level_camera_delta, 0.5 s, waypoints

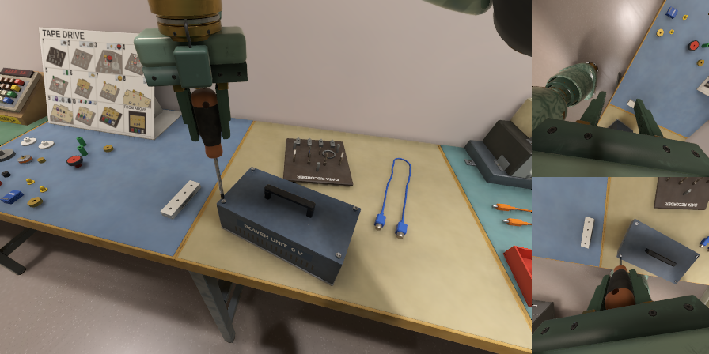R -80 172 283, 0 100 0, 99 0 15, 32. L -361 129 234, 1 100 -1, 0 1 100, 50. Base. Head 0 43. Camera 1252, 0 68 73, 100 0 0

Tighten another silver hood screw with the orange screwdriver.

R498500499501374500468 L500500500 B500500500
